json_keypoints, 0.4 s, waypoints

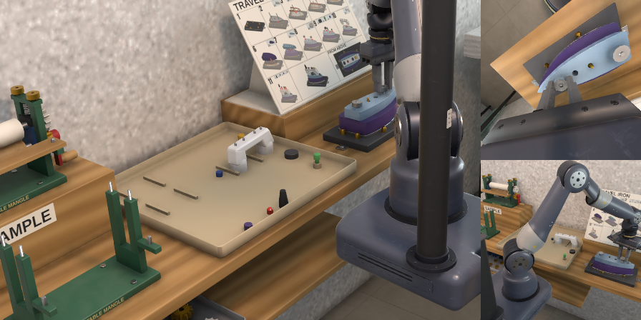R 429 -336 106, 0 0 -100, 17 99 0, 25. Base. Camera -758 1189 850, 68 -59 -44, -68 -73 -8
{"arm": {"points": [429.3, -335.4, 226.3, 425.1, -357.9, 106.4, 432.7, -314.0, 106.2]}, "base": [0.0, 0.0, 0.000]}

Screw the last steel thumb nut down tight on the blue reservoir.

{"arm": {"points": [429.5, -334.4, 223.0, 424.1, -364.2, 103.1, 434.2, -305.5, 102.8]}}
